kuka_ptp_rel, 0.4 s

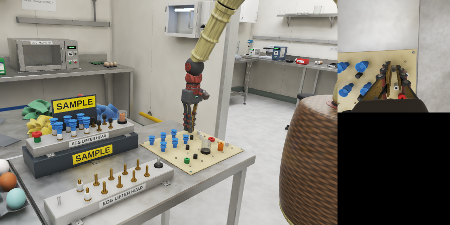R joints -2 44 34 72 0 30 -2, 663 23 893, -1 0 -100, 6 -100 0, 13. Torso joints 411. Base. Camera -159 793 1319, 75 -59 -31, -60 -80 5

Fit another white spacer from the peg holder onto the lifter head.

PTP_REL {A1 -6.14, A2 -5.68, A3 0.82, A4 4.67, A5 0.01, A6 0.22, A7 6.12}
GRIP(0.0)
